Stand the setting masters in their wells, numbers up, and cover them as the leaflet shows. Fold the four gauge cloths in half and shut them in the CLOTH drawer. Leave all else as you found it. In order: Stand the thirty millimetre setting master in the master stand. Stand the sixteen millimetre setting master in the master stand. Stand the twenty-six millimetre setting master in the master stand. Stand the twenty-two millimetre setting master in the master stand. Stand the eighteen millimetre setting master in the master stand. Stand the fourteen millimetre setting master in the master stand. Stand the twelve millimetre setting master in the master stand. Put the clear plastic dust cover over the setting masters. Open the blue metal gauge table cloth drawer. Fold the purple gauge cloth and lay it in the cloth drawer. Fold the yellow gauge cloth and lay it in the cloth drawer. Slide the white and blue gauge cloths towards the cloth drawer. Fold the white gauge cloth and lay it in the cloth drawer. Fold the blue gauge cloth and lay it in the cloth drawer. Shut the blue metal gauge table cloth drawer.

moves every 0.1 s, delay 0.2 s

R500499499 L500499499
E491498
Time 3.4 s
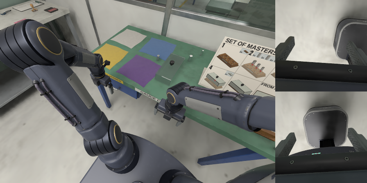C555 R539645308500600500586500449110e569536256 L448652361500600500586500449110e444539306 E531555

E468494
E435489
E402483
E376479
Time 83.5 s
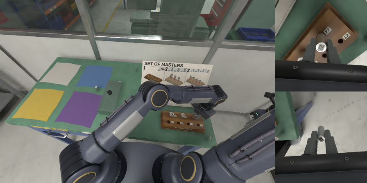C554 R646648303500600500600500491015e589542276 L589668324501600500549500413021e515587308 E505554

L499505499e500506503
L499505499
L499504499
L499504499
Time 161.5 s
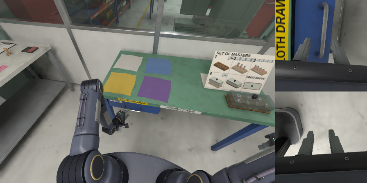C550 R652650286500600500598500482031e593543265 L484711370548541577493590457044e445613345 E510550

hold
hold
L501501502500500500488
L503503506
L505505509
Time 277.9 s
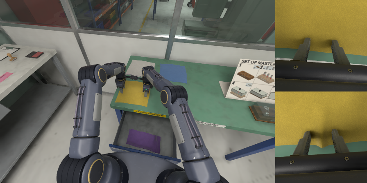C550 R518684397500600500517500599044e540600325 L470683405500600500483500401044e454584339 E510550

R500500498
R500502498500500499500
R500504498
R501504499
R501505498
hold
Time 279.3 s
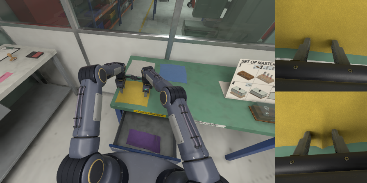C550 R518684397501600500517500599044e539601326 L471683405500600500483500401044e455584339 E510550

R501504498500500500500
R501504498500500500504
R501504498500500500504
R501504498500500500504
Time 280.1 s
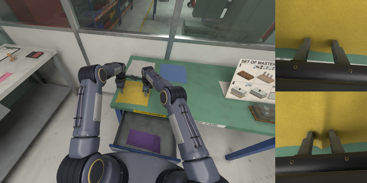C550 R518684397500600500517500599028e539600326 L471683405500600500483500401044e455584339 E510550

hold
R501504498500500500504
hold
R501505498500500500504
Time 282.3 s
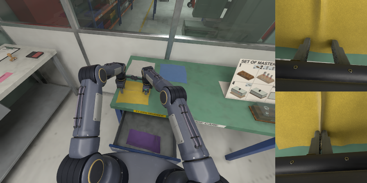C550 R518684397501600501518499598002e539600325 L472684404500600500483500401044e455584339 E510550

hold
L501500499
L501502499
L500503499
L500504499
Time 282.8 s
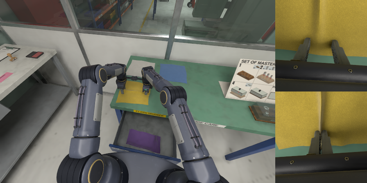C550 R518684397501600501518499598002e539600326 L472684404500600500483500401044e455584339 E510550

hold
hold
hold
L500503499
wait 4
L500503499500500500493
hold
hold
L500503499500500500504
hold
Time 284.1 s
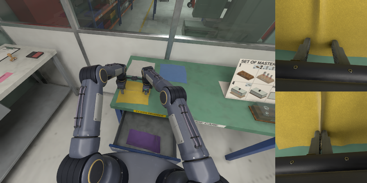C550 R518684398501600501518499598002e539600326 L472684405500600500483500401044e455584340 E510550

L500503499500500500493
hold
hold
L500503499500500500493
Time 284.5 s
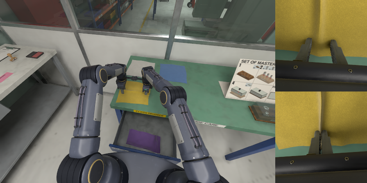C550 R518684398501600501518499598002e539600326 L472684405500600500483500401035e455584340 E510550

L500503499500500500493
L500504498500500500493
L500504498500500500493
L500503498500500500493
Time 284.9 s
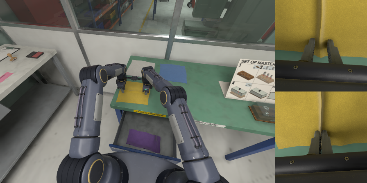C550 R518684397501600501518499598002e539600326 L472684405500600500483500401019e455585340 E510550

L500503498500500500493
L500503498500500500494
L500503498500500500495
hold
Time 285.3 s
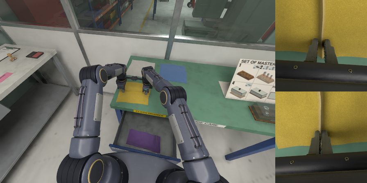C550 R518684397501600501518499598002e539600326 L472684405500600501483501401011e455584340 E510550

L500504499499500500497
hold
L500503498500500500500
hold
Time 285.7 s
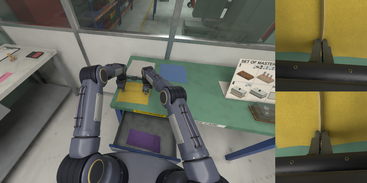C550 R518684398501600501518499598002e539600326 L472684405500600500483500401002e455585340 E510550

L500503498500500500497
L500504498
hold
L500503498500500500504
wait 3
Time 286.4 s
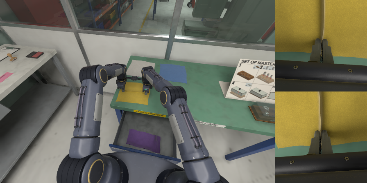C550 R518684397501600501518499598002e539600326 L472684405500600501483501402002e455584340 E510550

hold
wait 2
R500500497499498501490 L500498498499499499490
R500494496498497501500 L500493497498498499500
R500486495 L500485497
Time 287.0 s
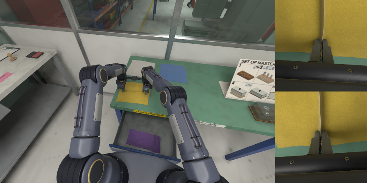C550 R518684397500600501517499598002e540600326 L472684405500600501483501401002e455584339 E510550

R500479496 L501479496
R500477496 L501476496
R501478495 L500478496
R502478495 L501479495
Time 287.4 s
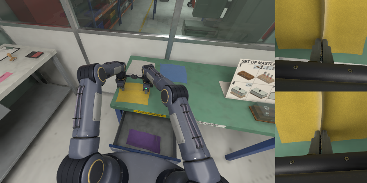C550 R518678396500600499515501599002e540595324 L472678403501600499484499401002e454579337 E510550

R502478494 L502478494
R502479493 L502478494
R503479493 L502478493
R503479493 L503479493
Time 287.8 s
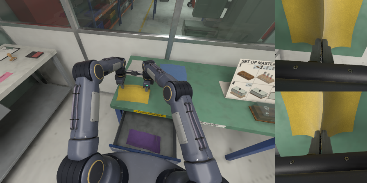C550 R518669394500600499515501599002e541587322 L472669402501600499484499401002e454573334 E510550

R503479492 L503479493
R503479492 L503479493
R503479492500501500500 L503480493
R503481493 L502481493
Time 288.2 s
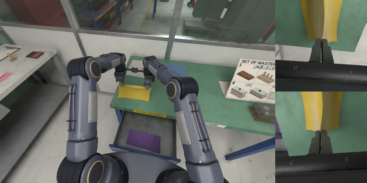C550 R520659391500600499515501599002e543580319 L473659399500600499484499401002e453567330 E510550

R503483494 L502483494
R502486495 L502486495
R502490496 L502490496
hold
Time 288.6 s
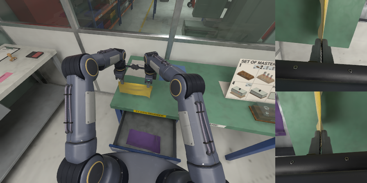C550 R521652389500600499516501599002e544574317 L474652397501600499484499401002e453563327 E510550

hold
hold
L500499499
hold
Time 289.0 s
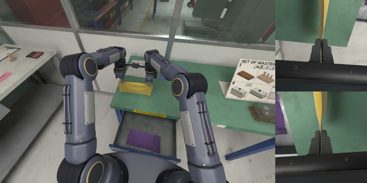C550 R521651389500600499516501599002e545574316 L474650397500600499484499401002e453563327 E510550

hold
hold
hold
hold
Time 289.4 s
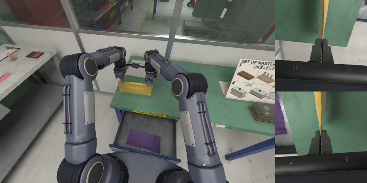C550 R521651389500600499516501599002e545574316 L474650397500600499484499401002e453563327 E510550

hold
hold
R502499491501500500500 L502500492501501500500
R503499483 L504500484502502501500
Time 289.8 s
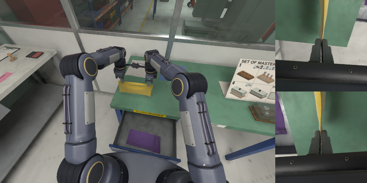C550 R521651389500600499516501599002e545574316 L474650397500600499484499401002e453563327 E510550

R505498475501501500500 L506499475
R507499471 L508499470
R508500468 L508500467
R508500467 L507500468
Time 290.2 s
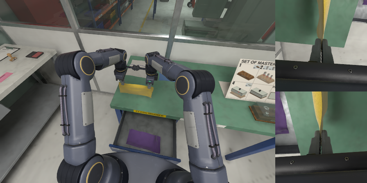C550 R523651380500600500517500599002e548564310 L476651388500600501483501402002e452556321 E510550

R507499467 L507500468
R507499468500500499500 L508500468
R508500468 L508500468
R508500467500501500500 L507499468500501500500
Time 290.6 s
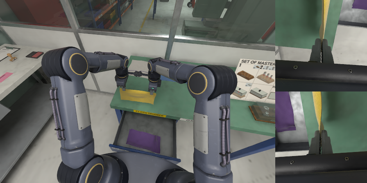C550 R526651366500600500517500599002e552554302 L479651374500600501483501402002e451550314 E510550

R507500468 L507500469
R507501468 L507501468
R507503468 L506503468
R506504469 L506504469
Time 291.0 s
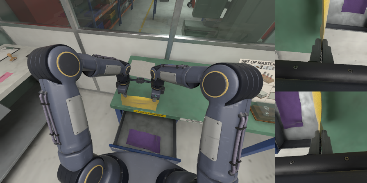C550 R529651353500600500518500598002e556547294 L482652361500600501482501402002e450545307 E510550

R505506469 L505507470
R505508470e500492487 L505509471
R505511470 L504511470499501500500
R504513470 L503512470
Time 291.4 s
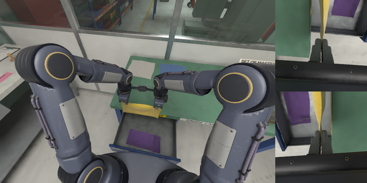C550 R531654341500600500518500598002e558543288 L484654350500600501482501402002e450542303 E510550

R504513471500501500500 L503513471
R503513471 L503513471
R503514471 L503514471
R503514471 L503514471e512498497
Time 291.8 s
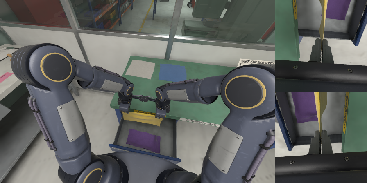C550 R533659329500600500519500598002e558541284 L486660338500600500481500402002e451541301 E510550

R504514470 L503514471
R504514471 L503514471
R503516472 L502516472
R502518474 L502518475
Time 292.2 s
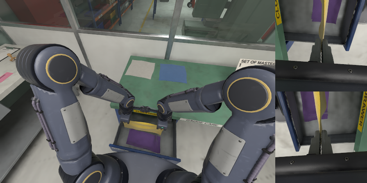C550 R534666317500600500519500598002e556540283 L487666326500600500481500402002e457540300 E510550

R502520478 L501520478
R501522481 L500522481
R500525484 L500525484
R500526486 L500526487
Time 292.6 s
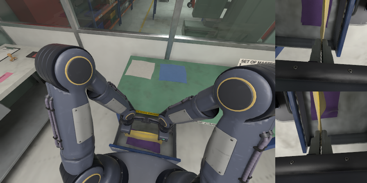C550 R535676306500600500519500598002e550543287 L488676315499600500481500402002e467543303 E510550

R500526489 L499526489
R500524491 L499524490
R499518493 L499518493
R499512494 L499512495
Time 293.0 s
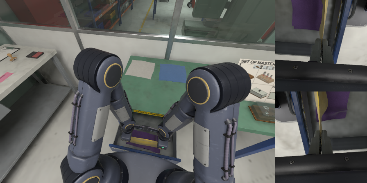C550 R535687301500600500518500598002e539550296 L488687310500600500481500402002e484550307 E510550

R500506496 L499506497
L499502498
hold
hold
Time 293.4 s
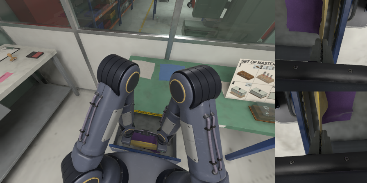C550 R535690300500600500518500598002e535554298 L488691309500600500481500402002e489554308 E510550

hold
hold
hold
hold
